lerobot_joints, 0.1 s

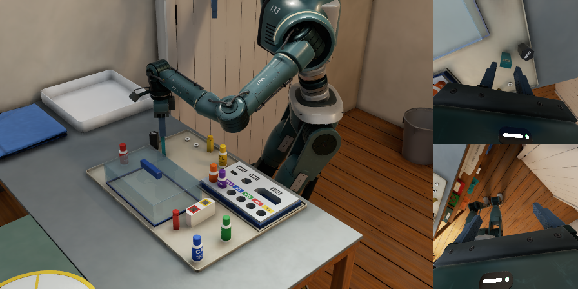R joints -7 118 27 129 123 -87 46, 306 -294 350, 0 0 -100, 0 -100 0, 110. L joints 54 35 -57 92 61 -101 51, 487 191 105, -1 0 -100, 8 -100 0, 38. Torso joints 439. Base. Camera 353 1710 985, -2 -85 -53, -100 3 0
{"right_j1.pos": -6.6, "right_j2.pos": 118.0, "right_j3.pos": 27.0, "right_j4.pos": 128.6, "right_j5.pos": 123.4, "right_j6.pos": -86.6, "right_j7.pos": 45.9, "right_grip.pos": 100, "left_j1.pos": 54.0, "left_j2.pos": 34.8, "left_j3.pos": -56.8, "left_j4.pos": 92.3, "left_j5.pos": 61.3, "left_j6.pos": -100.8, "left_j7.pos": 50.8, "left_grip.pos": 35, "t1.pos": 439.1, "forward.pos": 0.0, "left.pos": 0.0, "turn_left.pos": 0.0}

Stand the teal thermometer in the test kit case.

{"right_j1.pos": -6.6, "right_j2.pos": 118.0, "right_j3.pos": 27.0, "right_j4.pos": 128.5, "right_j5.pos": 123.4, "right_j6.pos": -86.6, "right_j7.pos": 45.9, "right_grip.pos": 100, "left_j1.pos": 53.0, "left_j2.pos": 34.9, "left_j3.pos": -57.1, "left_j4.pos": 92.1, "left_j5.pos": 60.2, "left_j6.pos": -99.3, "left_j7.pos": 51.1, "left_grip.pos": 35, "t1.pos": 439.0, "forward.pos": 0.0, "left.pos": 0.0, "turn_left.pos": 0.0}
